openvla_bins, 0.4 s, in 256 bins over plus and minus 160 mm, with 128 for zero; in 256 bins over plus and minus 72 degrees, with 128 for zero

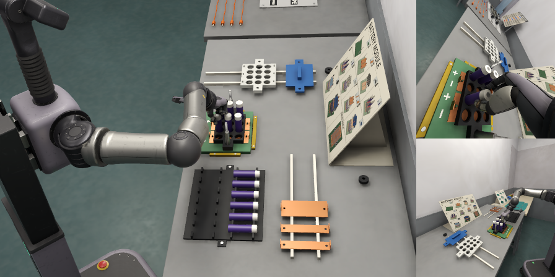R 31 -62 1838, 14 75 65, 58 -59 56, 9, tips 13 26 105, 13 56 105, 5 38 53, -9 36 47. Base. Camera 1263, -9 -74 -67

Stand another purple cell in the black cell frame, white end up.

128 128 128 128 128 128 32 127 119 130 127 138 130 128 128 128 128 128 128 128 128 128
